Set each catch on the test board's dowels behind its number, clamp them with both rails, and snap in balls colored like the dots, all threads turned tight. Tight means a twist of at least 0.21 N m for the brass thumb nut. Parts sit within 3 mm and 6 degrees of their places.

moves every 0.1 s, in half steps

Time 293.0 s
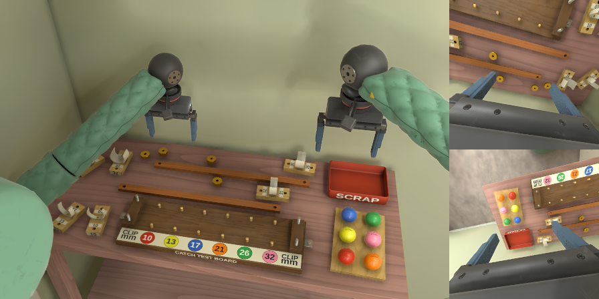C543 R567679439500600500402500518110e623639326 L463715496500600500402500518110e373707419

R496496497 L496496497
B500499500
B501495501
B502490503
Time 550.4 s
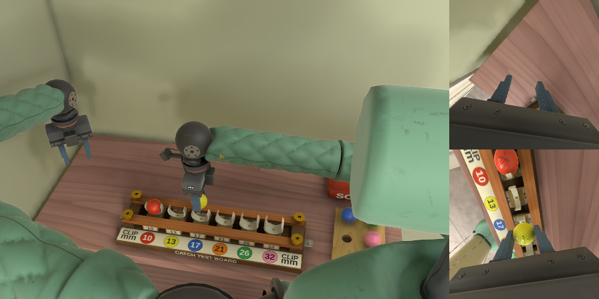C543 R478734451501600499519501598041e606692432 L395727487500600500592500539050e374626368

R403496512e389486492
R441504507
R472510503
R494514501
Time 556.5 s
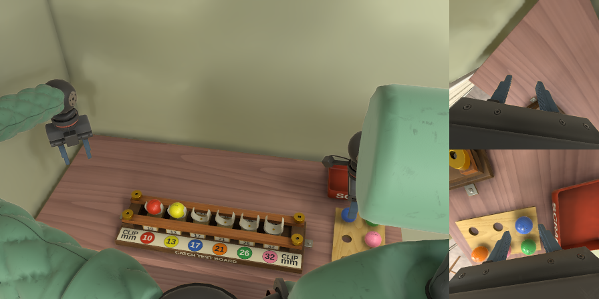C543 R585745454500600500520500598057e700686401 L395727487500600500592499539050e374626368

hold
hold
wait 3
R501498497
hold
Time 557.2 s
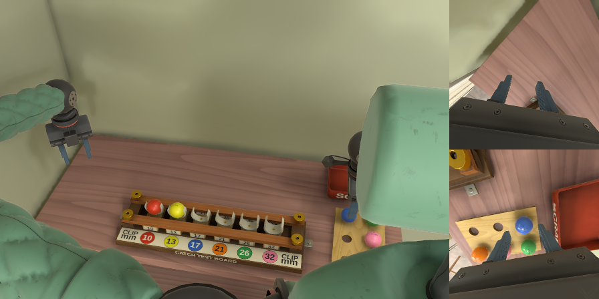C543 R585745454500600500520500598057e700686401 L395727487500600500592500539050e374626368

R501498497
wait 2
R502506499
R502516499
R501528497
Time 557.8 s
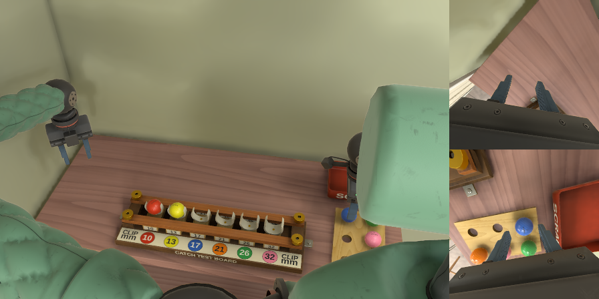C543 R585747454500600500520500598057e699687401 L395727487500600500592500539050e374626368

R501536497
R501532497
R502520499
R502510499501500502500
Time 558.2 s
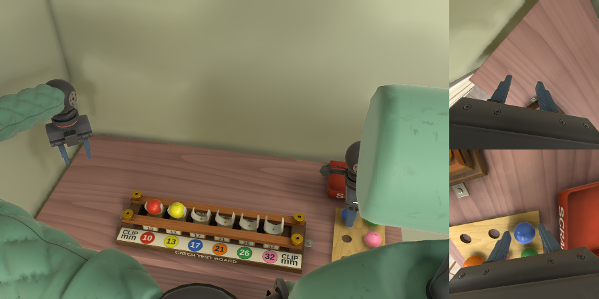C543 R584754454500600500520500598057e699689400 L395727487500600500592500539050e374626368

hold
R504498498
R504498498500500500476
hold
hold
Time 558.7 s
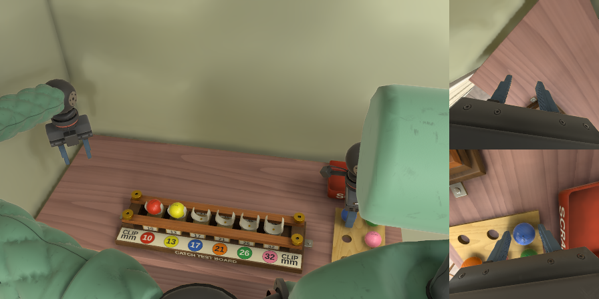C543 R585754454500600500520500598057e699690400 L395727487500600500592500539050e374626368

R501496497
hold
hold
hold
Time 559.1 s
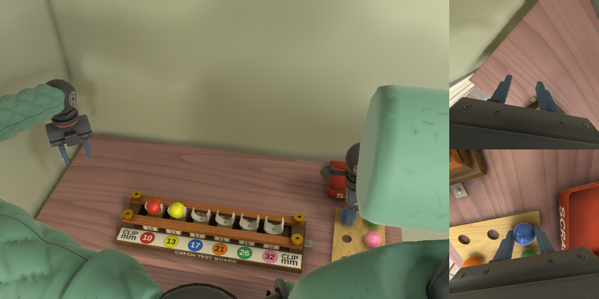C543 R584754454500600500520500598041e699690400 L395727487500600500592500539050e374626368

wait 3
R502486499
R499470498
R487440497
R470416497
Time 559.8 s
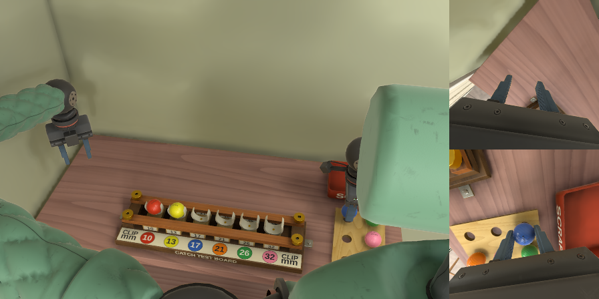C543 R583748454500600500520500598041e699688401 L395727487500600500592500539050e374626368

R437418495
R405434493
R383462493
R374484493
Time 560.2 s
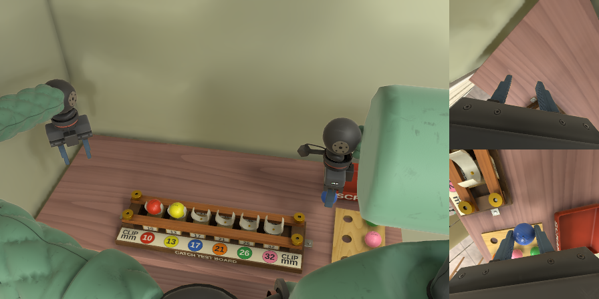C543 R564734453500600500520500598041e684687413 L395727487500600500592500539050e374626368

R372494490
R372496490
R370496491
R370496491
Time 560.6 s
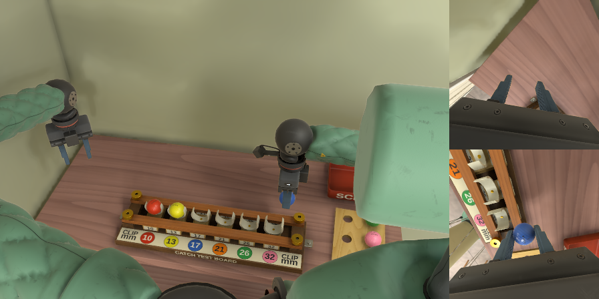C543 R540734452500600499520500598041e659692424 L395727487500600500592500539050e374626368

R369496492
R369498492
R371496492
R373496492
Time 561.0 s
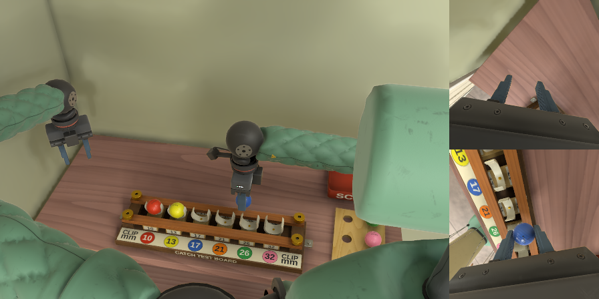C543 R508734451500600499520500598041e632693431 L395727487500600500592500539050e374626368

R380496492
R394498492e385504501
R425502493
R457508494
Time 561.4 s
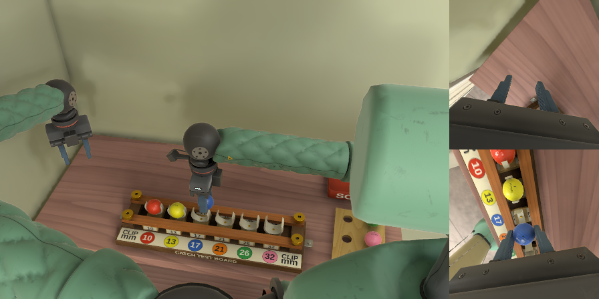C543 R486734450500600499520500598041e610693432 L395727487500600500592499539050e374626368

R486514498
R499516498
R504510498
hold
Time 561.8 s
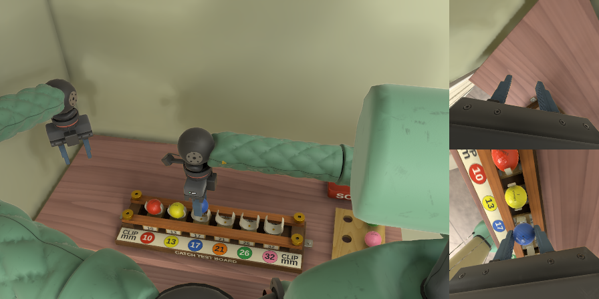C543 R482738450500600500520500598041e608694432 L395727487500600500592500539050e374626368

hold
hold
hold
hold
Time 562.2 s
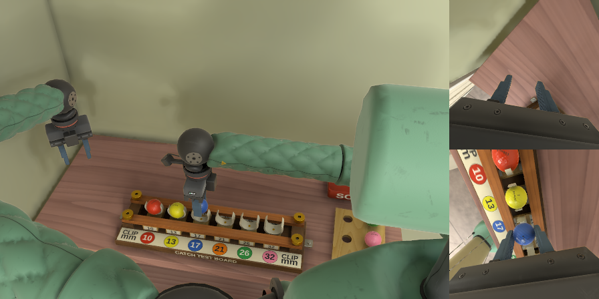C543 R482738450500600500520500598041e607694432 L395727487500600500592500539050e374626368

hold
hold
R504496498
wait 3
R501500497
R501506497
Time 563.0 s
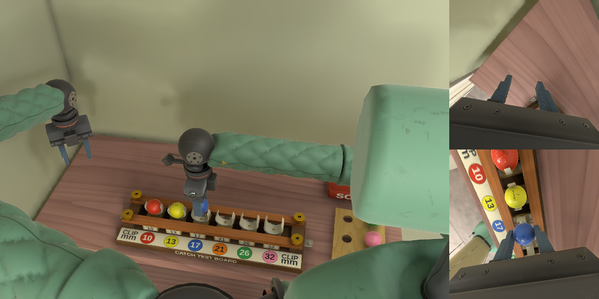C543 R482738450500600500520500598041e608694432 L395727487500600500592500539050e374626368

R502514499
R504518498
R504520498
R504524498
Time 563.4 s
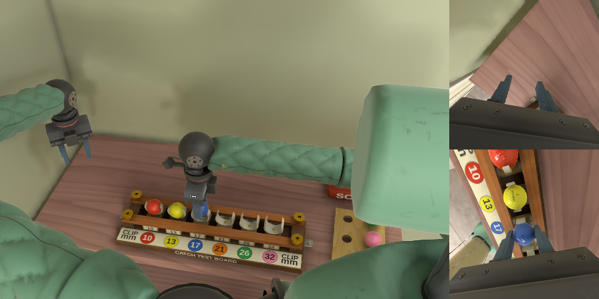C543 R482741450500600500520500598041e608695431 L395727487500600501592500539050e374626368

R502530499
R502530499
R504522498
hold
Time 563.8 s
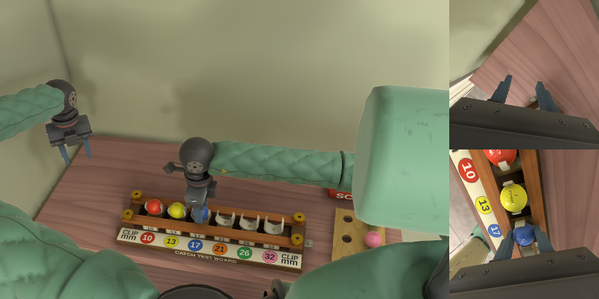C543 R482745450500600500520500598041e608697430 L395727487500600500592500539050e374626368

hold
hold
hold
R501502497502500499513
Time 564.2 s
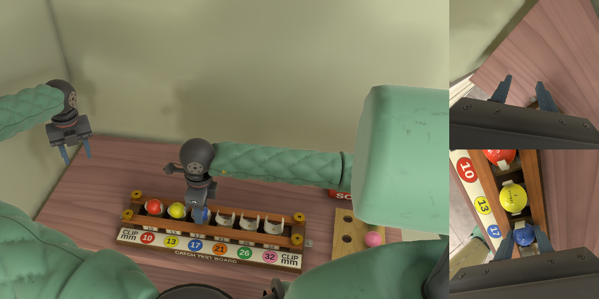C543 R482746450500600500520500598041e608697430 L395727487500600500592500539050e374626368

hold
hold
hold
hold
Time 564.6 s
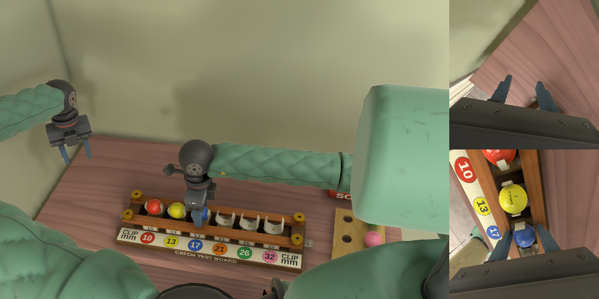C543 R482747450500600500520499598054e607697430 L395727487500600500592500539050e374626368

hold
R505490497
R504478498
R502458499
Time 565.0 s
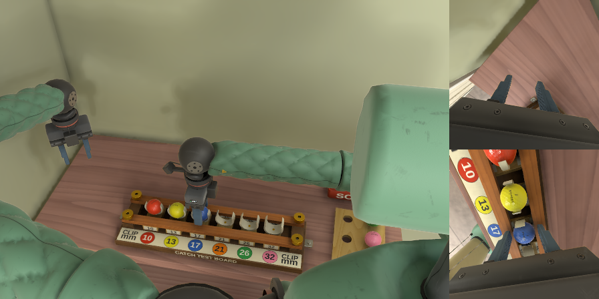C543 R483744450500600501520499598054e608696430 L395727487500600500592500539050e374626368

R501440497
R509444496e495486507
R522464491
R549488482
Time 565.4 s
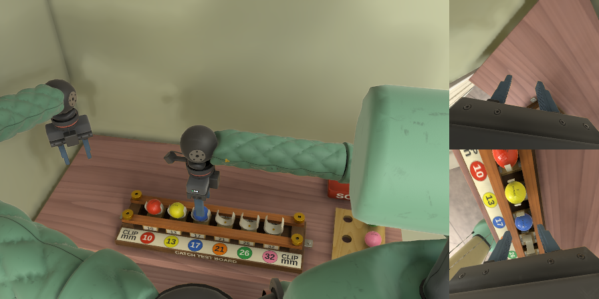C543 R485735449500600501520499598054e609693432 L395727487500600500592499539050e374626368

R583494474
R611498467
R624498461
R629498458e613514475
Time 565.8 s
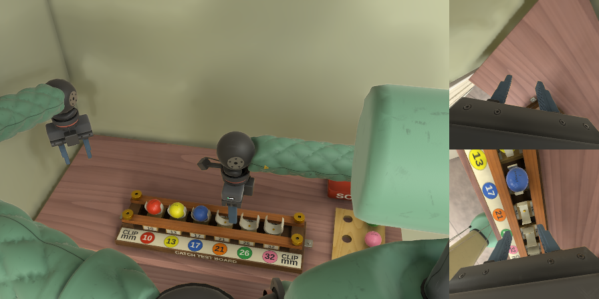C543 R509735442500600501520499598054e631695430 L395727487500600500592500539050e374626368

R629498458
R629500458497498499503
R629498458
R629498458
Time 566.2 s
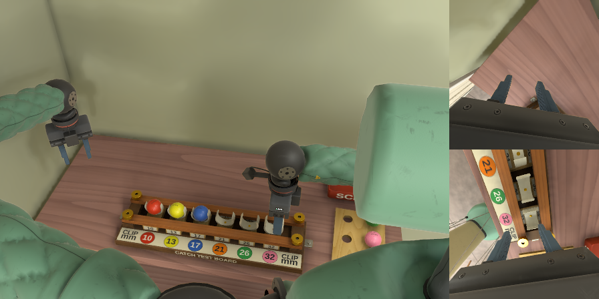C543 R536735433500600500519500598057e658696423 L395727487500600500592499539050e374626368

R630498460
R632498459
R630498460
R630504460
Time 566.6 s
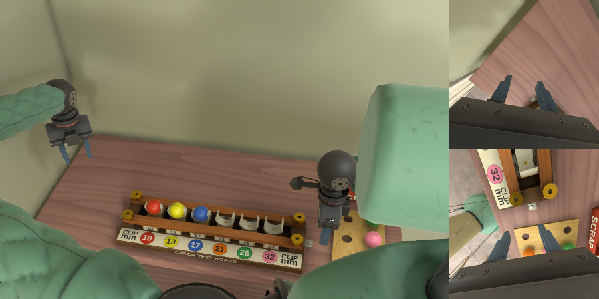C543 R564735424500600500519500598057e685692410 L395727487500600500592499539050e374626368

R632510459
R620522463
R607542467
R579544474500500500500
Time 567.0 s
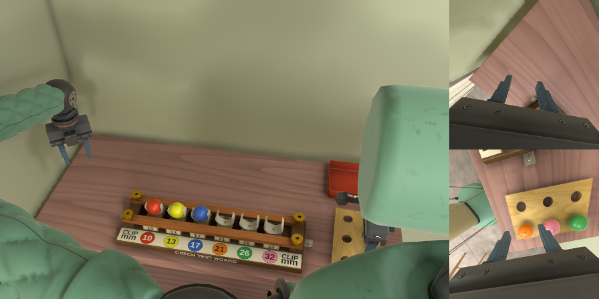C543 R588742417500600500519500598057e709686391 L395727486500600501592500539050e374626368

R547532483
R521514492
hold
R503500501
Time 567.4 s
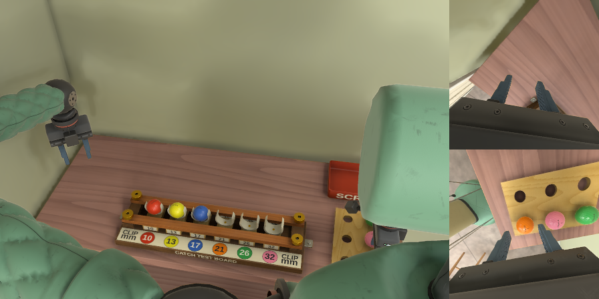C543 R592745416500600500519500598057e714685385 L395727487500600500592499539050e374626369

hold
hold
R503496496
hold
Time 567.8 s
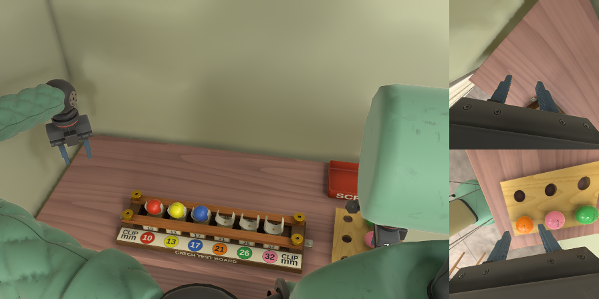C543 R592745416500600500519500598057e714685385 L395727487500600500592500539050e374626368

hold
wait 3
R501500497
hold
hold
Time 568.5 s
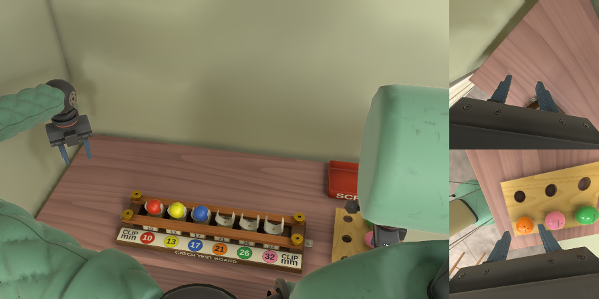C543 R592745416500600500519500598057e714685385 L395727487500600500592500539050e374626368

R502498499
hold
R502500499
R502506499
R503514501500502500500
R503528501
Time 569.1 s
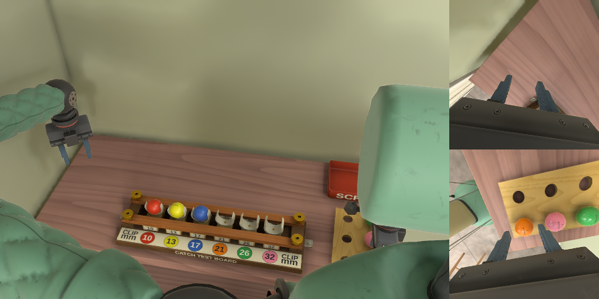C543 R592747416500600500520500598057e714686385 L395727487500600500592500539050e374626368

R502536499
R501532497
R501522497
R501510497
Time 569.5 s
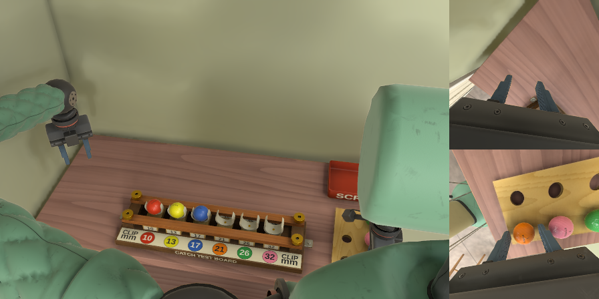C543 R592754416500600500520500598057e713689384 L395727487500600500592500539050e374626368

R501502497
hold
R501500497500500500476
hold
R504498498
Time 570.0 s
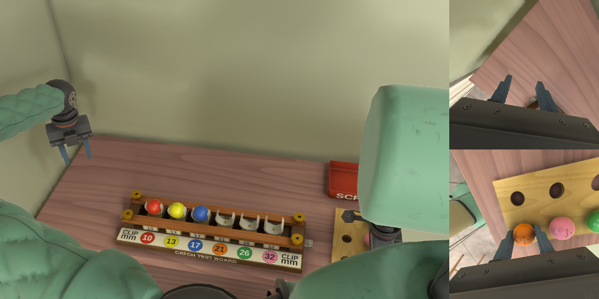C543 R592754416500600500520500598041e713689384 L395727487500600500592500539050e374626368

hold
hold
hold
R501486497
R499472498
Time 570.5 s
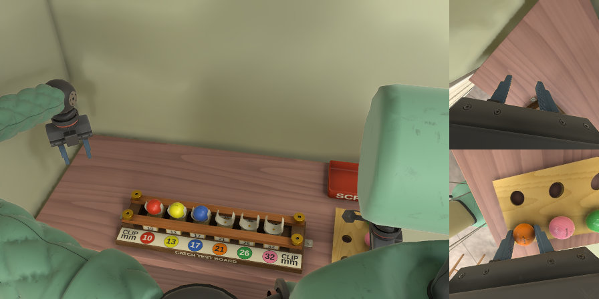C543 R592753416500600500520500598041e713689384 L395727487500600500592500539050e374626368

R490444503
R475420508500500500490
R444418517
R415432527e418508587
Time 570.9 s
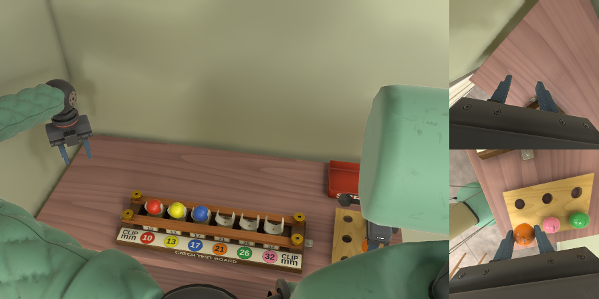C543 R585739418500600500520500598040e708687391 L395727486500600500592500539050e374626368

R393458533e395518594
R386482536
R382494536
R379496535
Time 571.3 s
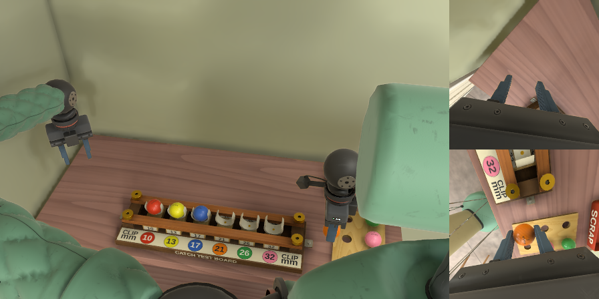C543 R561734427501600499520500598040e685692410 L395727487500600500592500539050e374626369

R381496534
R379498535
R378498538
R378496538
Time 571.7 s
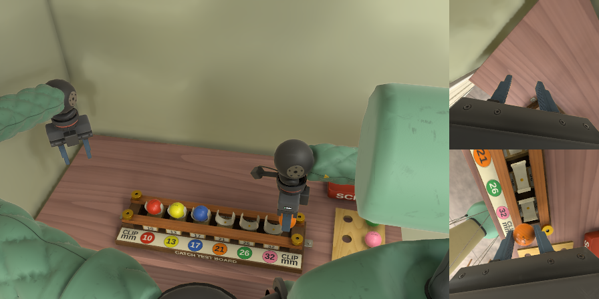C543 R534734435501600499520500598040e659695422 L395727487500600500592500539050e374626368

R380496537
R382498536
R390496535
R405498529
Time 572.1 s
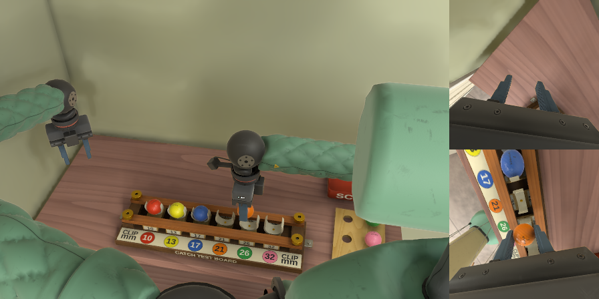C543 R512734442501600499520500598040e633695430 L395727487500600500592500539050e374626368

R434504519
R463510512
R487514506
R501514502
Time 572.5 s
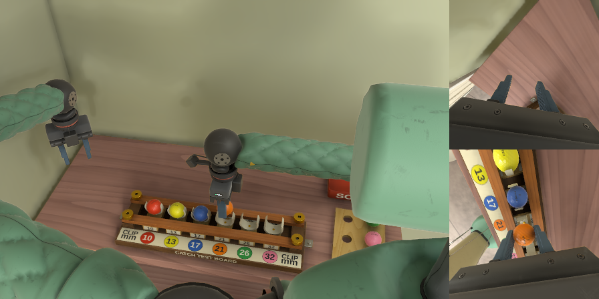C543 R498736446500600500520500598040e623694431 L395727487500600500592500539050e374625368

R504510498
hold
hold
hold
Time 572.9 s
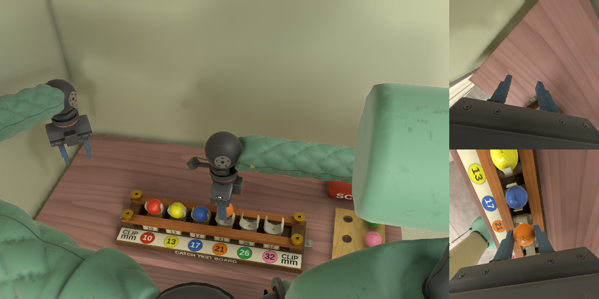C543 R498738446500600500520500598040e623695431 L395727487500600500592500539050e374625368

hold
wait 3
R504496498
hold
hold
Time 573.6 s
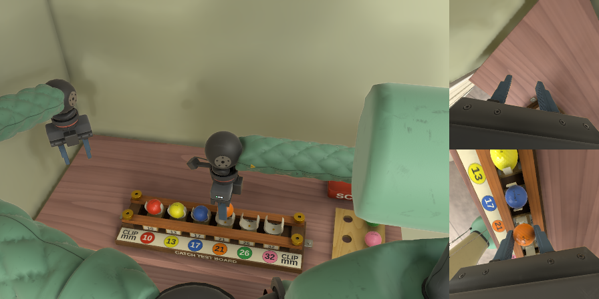C543 R499738446500600500520500598040e624695431 L395727487500600500592500539050e374625368

hold
R503500496
R503506496
R501514497
R501518497
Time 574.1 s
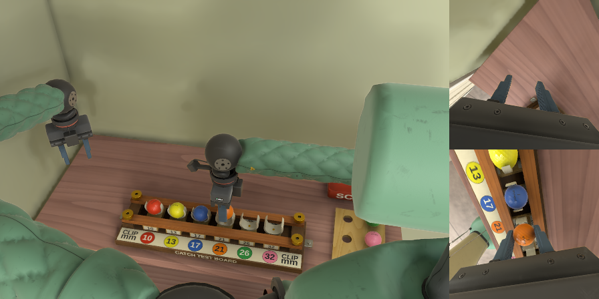C543 R498740446500600500520500598040e624696430 L395727487500600500592500539050e374625368

R501520497
R503526496
R503532496
R504530498
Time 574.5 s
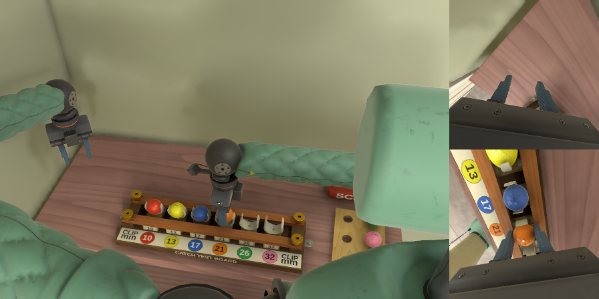C543 R498744446500600500520500598040e624697430 L395727487500600501592500539050e374625368

R504522498
hold
hold
hold
hold
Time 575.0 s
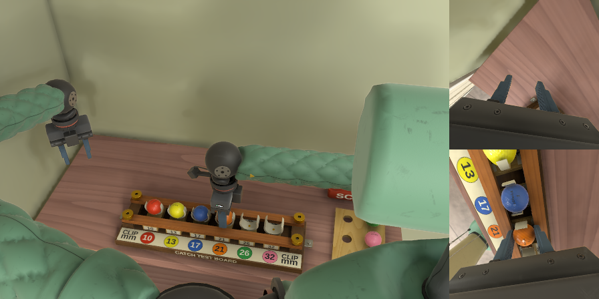C543 R498746446500600500520500598040e624698429 L395727487500600500592500539050e374626368

R504502498501500502513
hold
R504502498500500500500
hold
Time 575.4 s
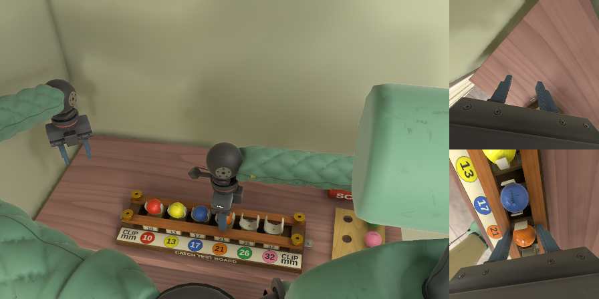C543 R499747446500600500520500598053e624699429 L395727487500600500592500539050e374626368

R501490497e488504499
R503478496e487500502
R503460496
R504438498
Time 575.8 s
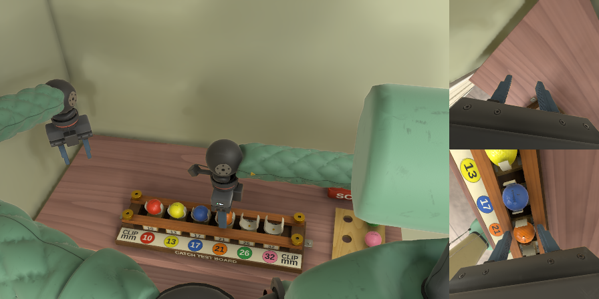C543 R499742446500600500520500598053e624698429 L395727487500600500592500539050e374626368

R515444499
R536464500
R565488501
R597494503
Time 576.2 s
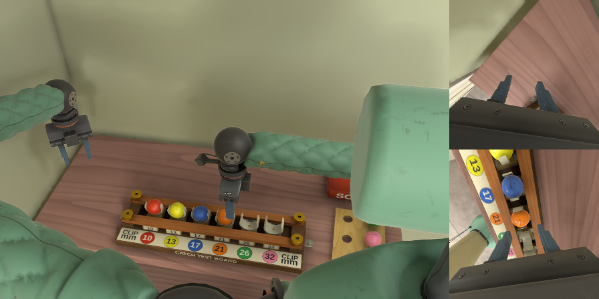C543 R506735446500600500520500598053e631694430 L395727487500600500592499539050e374626368

R620496503
R631498504e614498473
R631498502500500500503e611498467
R633500503
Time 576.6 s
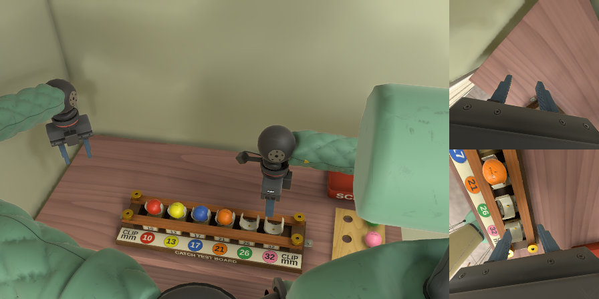C543 R532735447499600500520500598053e656693425 L395727487500600500592500539050e374626368

R636498504
R634498505
R636498504
R633498503
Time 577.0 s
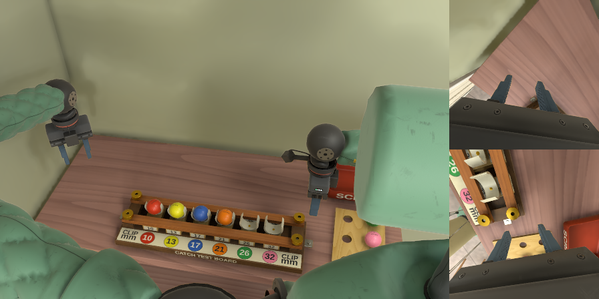C543 R557735448499600500520500598056e683688413 L395727487500600500592499539050e374626368

R631502504
R634510505
R623524504
R611540503
